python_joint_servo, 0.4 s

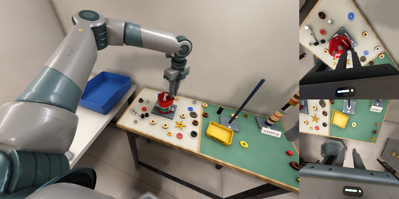R joints 120 52 -91 126 -61 98 71, 435 -247 1047, 0 0 -100, 8 -100 0, 29. L joints 111 28 -112 95 107 -77 122, 633 136 903, 0 0 -100, 87 -49 0, 18. Torso joints 587. Base. Camera 131 36 1318, 66 33 -68, 44 -90 0
right.servo_j([2.102, 0.916, -1.585, 2.196, -1.071, 1.704, 1.237])
right.gripper.move(0.029)
left.servo_j([1.930, 0.485, -1.952, 1.652, 1.874, -1.345, 2.136])
left.gripper.move(0.018)
torso.move(0.587)
base.move(0.000, 0.000, 0.000)

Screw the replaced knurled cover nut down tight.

right.servo_j([2.101, 0.917, -1.586, 2.200, -1.073, 1.702, 1.238])
left.servo_j([1.866, 0.503, -1.856, 1.653, 1.816, -1.413, 1.083])
left.gripper.move(0.000)
torso.move(0.588)
